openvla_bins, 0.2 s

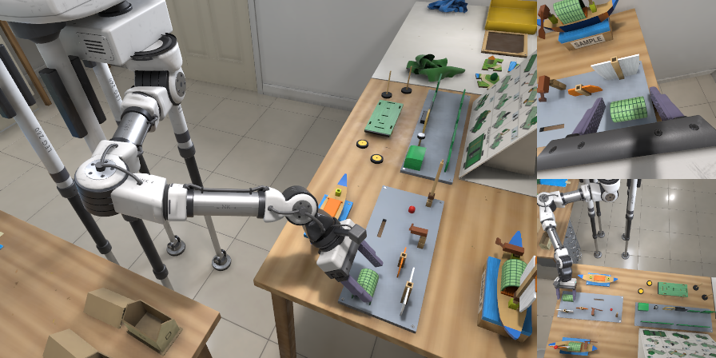R 210 205 757, 68 69 23, -44 64 -63, 78. Base. Camera 744, -8 -73 -68

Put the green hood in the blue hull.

129 133 134 128 129 129 181 128 128 128
